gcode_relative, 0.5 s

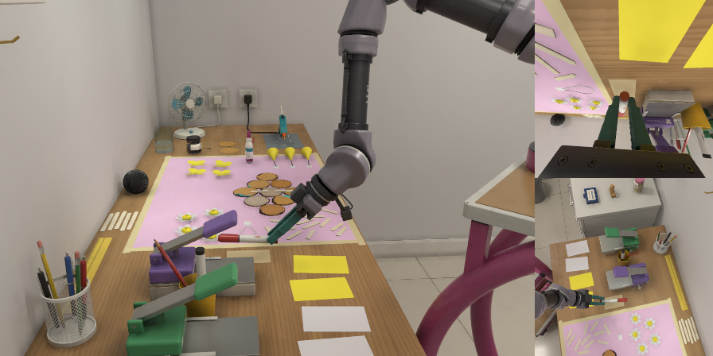R 732 192 56, 54 41 -73, -60 80 0, 15. Camera 85 936 562, 62 -70 -35, -75 -66 -1

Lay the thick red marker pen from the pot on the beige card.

G91 G1 X-0.1 Y1.3 Z-16.9 A0.0 B0.0 C0.0 S0.2
